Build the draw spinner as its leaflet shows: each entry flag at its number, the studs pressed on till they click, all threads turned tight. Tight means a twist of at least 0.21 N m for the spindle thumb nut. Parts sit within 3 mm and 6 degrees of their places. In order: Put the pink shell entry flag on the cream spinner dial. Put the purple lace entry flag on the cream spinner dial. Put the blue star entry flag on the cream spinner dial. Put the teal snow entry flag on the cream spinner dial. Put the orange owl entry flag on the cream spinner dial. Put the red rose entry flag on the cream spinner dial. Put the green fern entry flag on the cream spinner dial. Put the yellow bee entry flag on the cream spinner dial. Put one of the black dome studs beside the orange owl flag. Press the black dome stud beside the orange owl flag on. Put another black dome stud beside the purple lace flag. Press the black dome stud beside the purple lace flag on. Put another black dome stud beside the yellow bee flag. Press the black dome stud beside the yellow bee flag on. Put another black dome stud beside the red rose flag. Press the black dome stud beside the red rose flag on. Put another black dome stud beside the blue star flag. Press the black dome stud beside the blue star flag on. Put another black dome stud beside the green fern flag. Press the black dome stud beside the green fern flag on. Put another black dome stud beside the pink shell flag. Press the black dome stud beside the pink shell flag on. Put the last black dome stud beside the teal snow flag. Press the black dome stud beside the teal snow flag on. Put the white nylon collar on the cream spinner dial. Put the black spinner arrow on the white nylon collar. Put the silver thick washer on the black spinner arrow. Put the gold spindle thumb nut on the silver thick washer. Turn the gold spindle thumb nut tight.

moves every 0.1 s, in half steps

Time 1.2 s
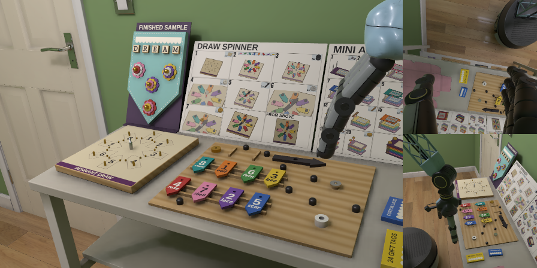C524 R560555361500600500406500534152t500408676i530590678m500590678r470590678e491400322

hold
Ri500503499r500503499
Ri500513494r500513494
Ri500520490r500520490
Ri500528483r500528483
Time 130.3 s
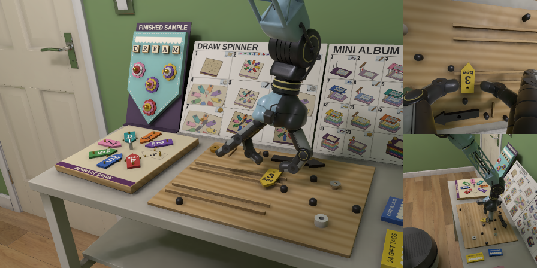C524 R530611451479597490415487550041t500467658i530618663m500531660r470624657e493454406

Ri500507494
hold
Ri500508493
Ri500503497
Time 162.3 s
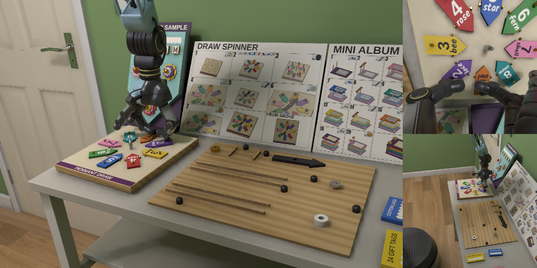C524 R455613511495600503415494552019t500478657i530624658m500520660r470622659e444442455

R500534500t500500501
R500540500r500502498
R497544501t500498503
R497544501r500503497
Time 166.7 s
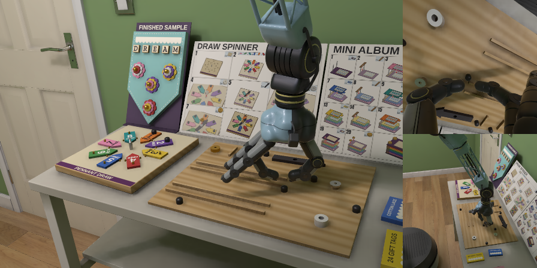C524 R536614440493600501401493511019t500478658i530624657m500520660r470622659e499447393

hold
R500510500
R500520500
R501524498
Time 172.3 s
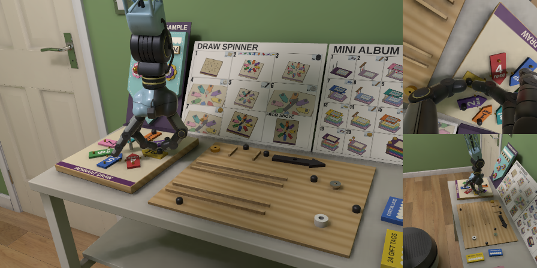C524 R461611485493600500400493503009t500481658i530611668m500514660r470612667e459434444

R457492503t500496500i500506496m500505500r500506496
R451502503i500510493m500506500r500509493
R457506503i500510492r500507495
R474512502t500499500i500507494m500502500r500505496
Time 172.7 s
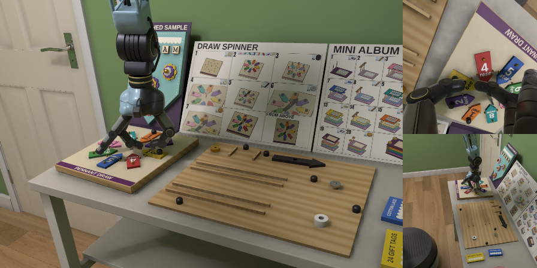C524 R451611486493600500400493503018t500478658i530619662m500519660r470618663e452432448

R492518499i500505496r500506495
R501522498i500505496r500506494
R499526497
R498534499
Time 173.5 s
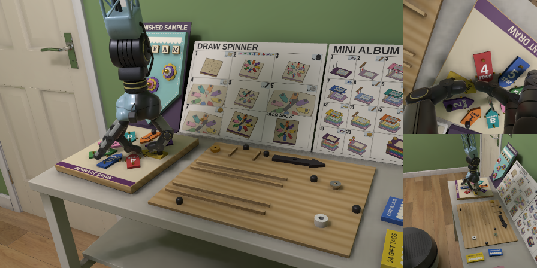C524 R451614486499600501400499504016t500481654i530622659m500520660r470624657e446434453

Rt500494508
Rt500493508i500503497
hold
R494540498t500492509
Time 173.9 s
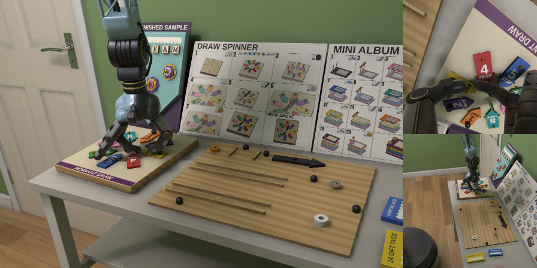C524 R451614486500600501400500504016t500480654i530622659m500520660r470624657e444434454

R494528498
R494516498t500491510
R497500497
R501488498
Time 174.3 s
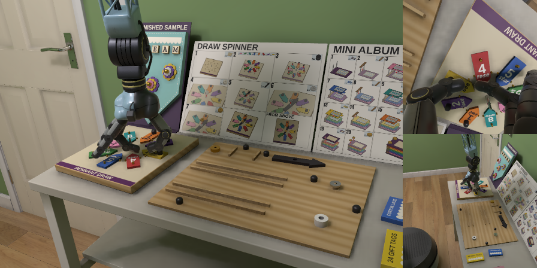C524 R450613486497600500400497503020t500477661i530622660m500520660r470624657e446433452

R508476496
R518468491500502506500t500497501
R541464476501506504500t500503496
R568466459501508503500t500505494i500504496r500501500
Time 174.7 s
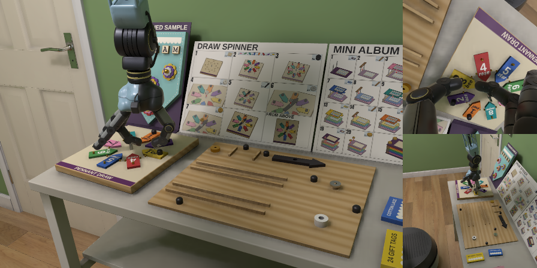C524 R454607483494600500400494505024t500473663i530622660m500520660r470624657e454428446

R594476442499510502500t500505495
R609488434499514502500e575492432
R612498431499516502500
R614500432500514500500
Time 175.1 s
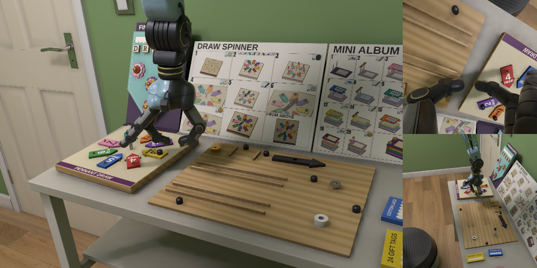C524 R476603470493600501401493514019t500477658i530622660m500520660r470625657e470425431

R615502430500514500500
R615500430500514500500
R614500432500514500500
R614500434501516498500
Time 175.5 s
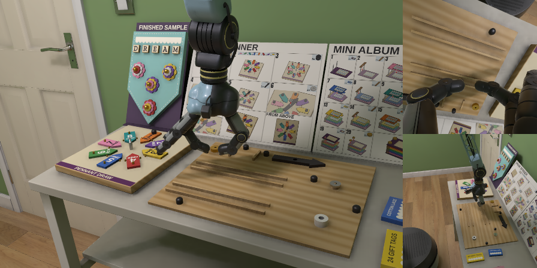C524 R498603458493600502403492523019t500477658i530622660m500520660r470625657e484428413

R613502431500516500500
R613500431500514500500
R615500430501514498500
R614500432501514498500e533526435
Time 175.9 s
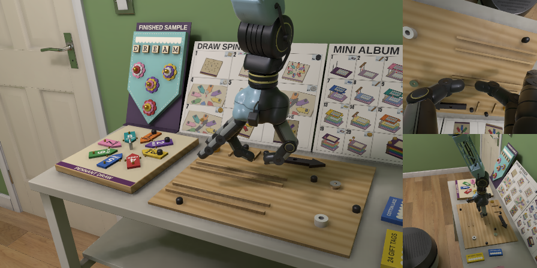C524 R526603441493600503407493535019t500477658i530622660m500520660r470625657e495432396

R612502433500516500500
R612500433500516500500
R612504431499514497500
R610510432499514497500
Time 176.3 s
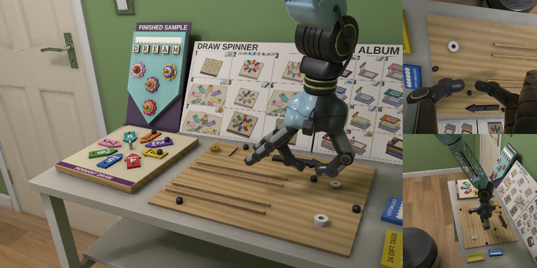C524 R551604427493600503411492545019t500477658i530622660m500520660r470625657e502441383

R594528442501512498500
R576542453501510498500
R547544473
R520536492501502498500
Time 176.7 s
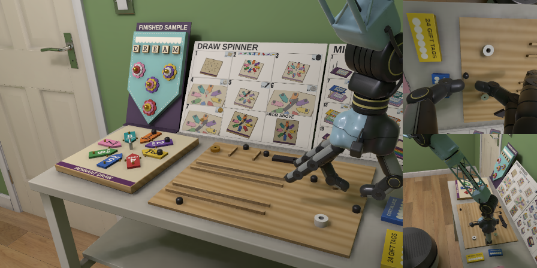C524 R568611417493600504415492552019t500477658i530622660m500520660r470625657e505456375

R502520501
R500506500
hold
hold
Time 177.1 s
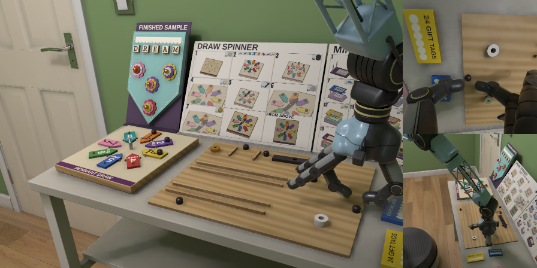C524 R568614417494600504415493552019t500477658i530622660m500520660r470625657e505459375

hold
R500510500
R503520499
R503524499
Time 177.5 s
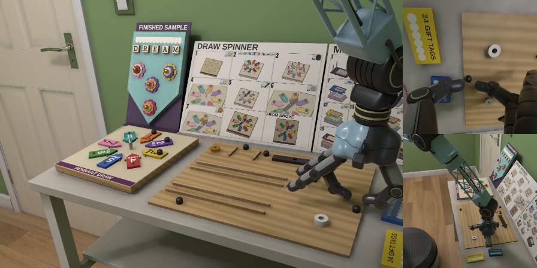C524 R568616417494600504415493552019t500477658i530622660m500520660r470625657e505461375

R502520501i500503497m500498500
R500514500t500500499m500499499
R498510499t500501499i500501499m500497499r500497502
R500506500t500501500i500503497m500498500r500499500
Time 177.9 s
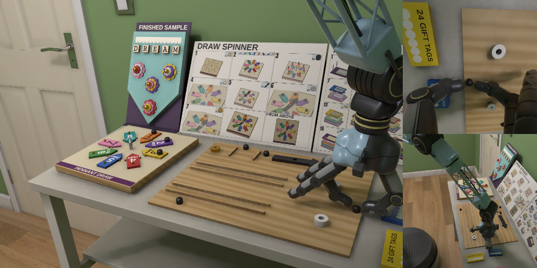C524 R569619417494600504415493552017t500478658i530621660m500518660r470624658e505464375

Rt500504500m500495500r500501499
Rt500505500
Rm500495500
Rt500504500m500495500
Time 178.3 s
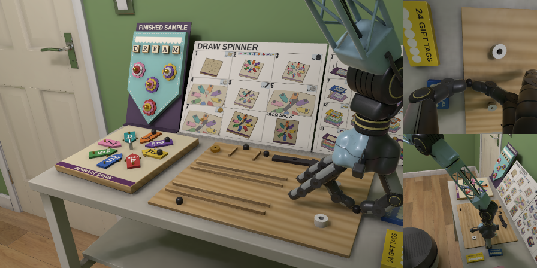C524 R569620417494600504415493552009t500482658i530620661m500514660r470625656e505465375

Rt500501500m500499500
R500498500t500500499i500503497m500497498r500497502
R498488499i500500499r500494505
R495470503t500502499i500499501m500496498r500493506
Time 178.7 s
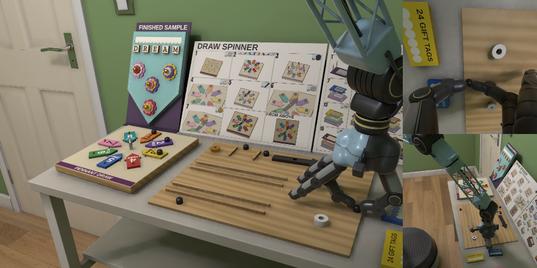C524 R569619417494600504415493552008t500482658i530619662m500513660r470622659e505463375

R480448508r500493505
R463434517i500501499r500492506
R433440533
R406456545
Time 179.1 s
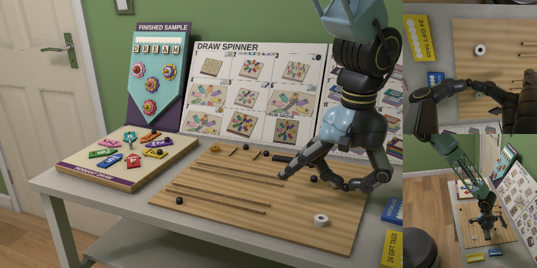C524 R561607420495600504415493552008t500482658i530617663m500513660r470613666e504447377

R391476551i500497502r500497502
R388490554
R386500554i500496503
R386500554i500496503
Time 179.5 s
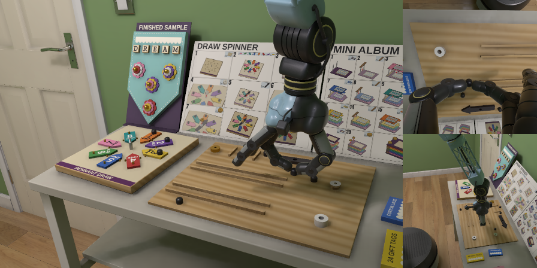C524 R536604432495600504415493552008t500482658i530615665m500513660r470611667e498434389

R386500554
R386500554
R388500554
R386500554
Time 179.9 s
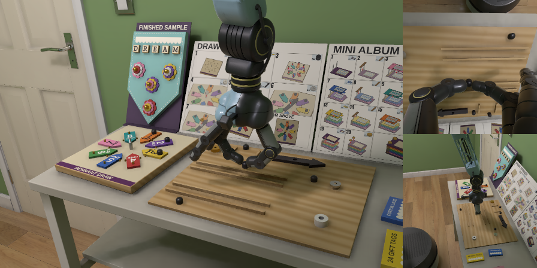C524 R512604443495600504415493552008t500482658i530612667m500513660r470611668e490427404

R385500556499500502500
R386500554
R386500554
R386500554
